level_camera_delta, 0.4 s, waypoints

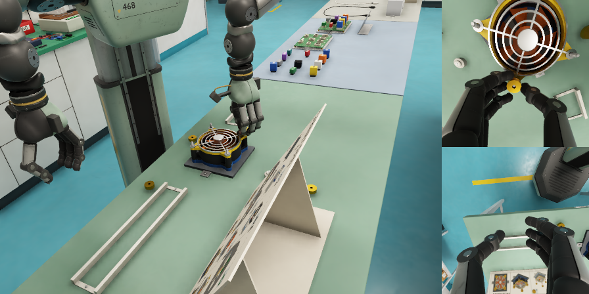R -369 410 592, 0 100 0, 46 0 89, 36, tips 0 -28 145, 23 25 146, 0 26 146, -23 26 147. L 28 494 856, 1 100 -3, -48 3 88, 19, tips 0 17 144, 23 -12 144, 0 -20 146, -23 -10 144. Base. Camera 573, -4 54 84, 100 8 0

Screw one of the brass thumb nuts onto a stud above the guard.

R500500500500500500499t500499500i500500500m500500500r500500500 L501499498499543501485t500485494i500504499m500514496r500503499 B500500500
